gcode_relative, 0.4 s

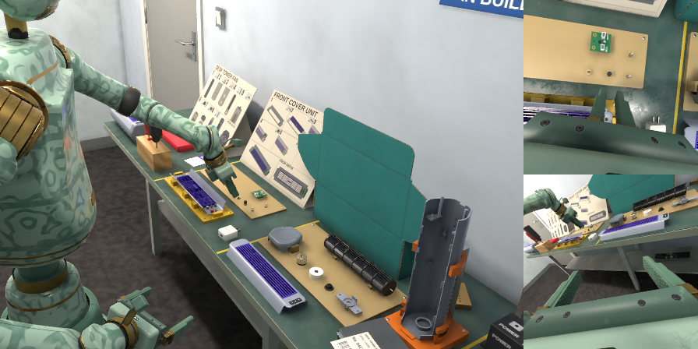R 295 -255 74, 66 71 -25, 68 -71 -20, 110. L 538 240 69, 40 7 -91, 18 -98 1, 16. Base. Camera 279 -1115 814, 22 87 -44, 97 -24 2

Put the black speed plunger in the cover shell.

T2 G91 G1 X20.6 Y7.4 Z-13.3 A-0.3 B0.3 C10.1 S16.3
